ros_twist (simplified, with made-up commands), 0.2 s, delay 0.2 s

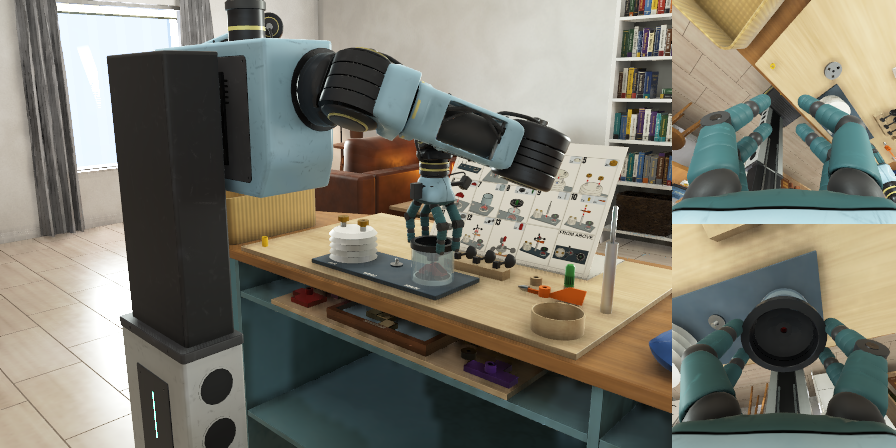R 406 -110 968, 0 0 -100, -25 -97 0, 81, tips 19 -48 131, 19 49 131, -19 48 132, -19 -48 132. L 369 356 1190, 0 0 -100, 73 -68 0, 27, tips 19 22 131, 19 -21 131, -19 -22 131, -19 22 131. Base. Camera -542 -847 1292, 66 71 -23, 73 -68 -2

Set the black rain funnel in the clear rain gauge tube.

right_twist: {linear: {x: 0.000, y: 0.000, z: 0.000}, angular: {x: 0.00, y: 0.00, z: 0.00}}
right_gripper: {position: 0.091}
right_thumb: {thumb_x: 0.001, thumb_y: -0.033, thumb_z: -0.001}
right_index: {index_x: 0.000, index_y: 0.029, index_z: -0.001}
right_middle: {middle_x: 0.000, middle_y: 0.029, middle_z: -0.001}
right_ring: {ring_x: 0.000, ring_y: -0.029, ring_z: -0.001}
left_twist: {linear: {x: 0.000, y: 0.000, z: 0.000}, angular: {x: 0.00, y: 0.00, z: 0.00}}
left_gripper: {position: 0.028}
left_thumb: {thumb_x: 0.000, thumb_y: 0.000, thumb_z: 0.000}
left_index: {index_x: 0.000, index_y: 0.000, index_z: 0.000}
left_middle: {middle_x: 0.000, middle_y: 0.000, middle_z: 0.000}
left_ring: {ring_x: 0.000, ring_y: 0.000, ring_z: 0.000}
cmd_vel: {linear: {x: 0.000, y: 0.000}, angular: {z: 0.00}}
